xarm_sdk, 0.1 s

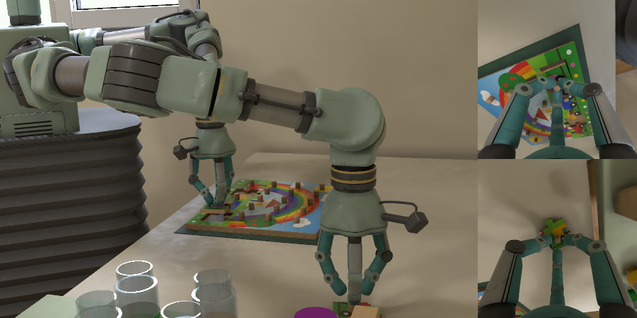R 439 -639 41, 0 0 -100, -99 -11 0, 22, tips 0 -19 147, 17 10 147, -17 10 147. L 355 -185 53, 0 0 -100, -89 45 -1, 7, tips 0 10 146, 10 -5 146, -11 -7 146. Base. Camera 78 -1376 439, 26 93 -24, 96 -28 -5
right.set_servo_cartesian([439.0, -639.2, 41.3, 179.9, 0.2, -84.0])
right.set_gripper_position(132)
right.move_thumb(0.0, -18.6, 146.5)
right.move_index(16.5, 9.6, 146.8)
right.move_middle(-16.7, 9.7, 147.1)
left.set_servo_cartesian([354.5, -185.3, 53.5, -179.7, -0.1, -116.9])
left.set_gripper_position(40)
left.move_thumb(0.0, 10.2, 146.0)
left.move_index(9.6, -5.5, 146.4)
left.move_middle(-11.0, -6.6, 146.3)
base.move(0.0, 0.0, 0.0)

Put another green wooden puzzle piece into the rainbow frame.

right.set_servo_cartesian([438.0, -637.5, 24.9, 179.9, 0.2, -84.0])
right.set_gripper_position(79)
right.move_thumb(0.0, -14.1, 146.5)
right.move_index(12.0, 7.1, 146.8)
right.move_middle(-11.7, 6.7, 147.1)
left.set_servo_cartesian([353.1, -185.3, 44.0, -180.4, 0.3, -118.9])
left.set_gripper_position(0)
left.move_thumb(0.0, 2.9, 142.3)
left.move_index(-2.1, -0.2, 139.6)
left.move_middle(0.9, -1.0, 139.6)
